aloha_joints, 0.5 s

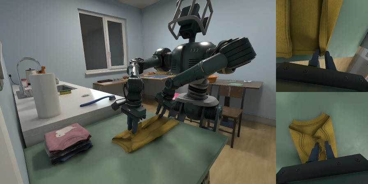R joints 85 -5 -104 44 90 -85 -131, 564 -12 881, 0 -17 -99, 2 -99 17, 20. L joints 94 18 -118 118 -107 41 106, 319 -43 868, 1 -41 -91, 1 -91 41, 20. Torso joints 402. Base. Camera 918 419 1182, -66 -71 -23, -72 69 -5
[1.644, 0.318, -2.062, 2.060, -1.866, 0.720, 1.853, 0.18, 1.492, -0.080, -1.807, 0.774, 1.574, -1.484, -2.289, 0.18, 0.402, 0.000, 0.000, 0.000]

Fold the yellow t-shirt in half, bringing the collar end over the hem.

[1.692, 0.153, -2.042, 1.963, -1.702, 0.903, 1.844, 0.28, 1.488, -0.001, -1.774, 0.861, 1.585, -1.435, -2.283, 0.27, 0.402, 0.000, 0.000, 0.000]
